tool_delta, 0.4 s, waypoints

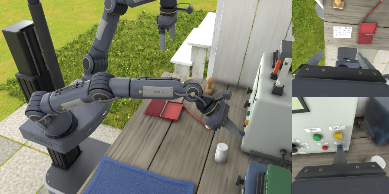R 303 625 591, 72 62 -32, -40 0 -92, 0. L 80 447 972, 0 100 0, -41 0 -91, 110. Camera 1580, -2 61 79, 100 3 0

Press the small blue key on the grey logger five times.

R504499505500500500500 L498500499500500500500
